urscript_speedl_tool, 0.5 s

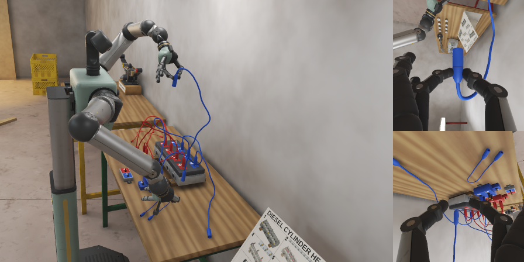R -54 846 1239, 13 73 67, -98 -1 20, 34, tips 0 -26 144, 23 103 129, 0 25 146, -23 103 129. L -64 344 1459, 39 65 -65, 86 0 52, 11, tips 0 14 145, 23 -77 145, 0 -15 145, -23 -76 145. Base. Camera 1026, 3 38 92, 100 -9 0

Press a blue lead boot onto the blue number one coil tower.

speedl(in_tool([0.000, 0.000, 0.000, 0.00, 0.00, 0.00]), a=5) # right
rq_move(186) # right
set_thumb([0.000, 0.000, 0.000]) # right
set_index([0.000, 0.000, 0.000]) # right
set_middle([0.000, 0.000, 0.000]) # right
set_ring([0.000, 0.000, 0.000]) # right
speedl(in_tool([0.003, 0.000, -0.003, 0.00, 0.00, 0.00]), a=5) # left
rq_move(255) # left
set_thumb([0.000, 0.000, 0.000]) # left
set_index([0.000, 0.000, 0.000]) # left
set_middle([0.000, 0.000, 0.000]) # left
set_ring([0.000, 0.000, 0.000]) # left
set_base([0.000, 0.000, 0.000])
